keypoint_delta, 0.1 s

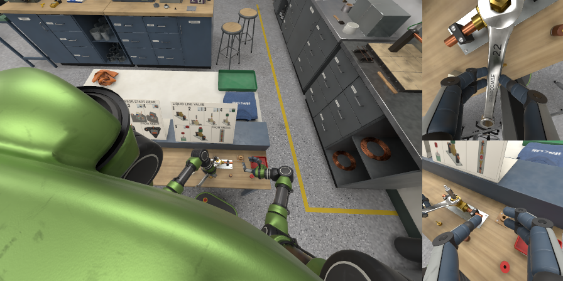R 234 872 287, -44 57 69, 84 0 54, 37, tips 0 -28 145, 12 26 146, -12 27 146. L -15 948 235, -5 100 2, 81 5 -59, 16, tips 0 18 144, 12 -15 146, -12 -15 146. Base. Head 29 63. Camera 1818, 0 89 45, 100 0 0

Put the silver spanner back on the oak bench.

R500500500497500497505500502t500500500i500500500m500500500 L492498476487499509510501491t500471486i500521490m500524488
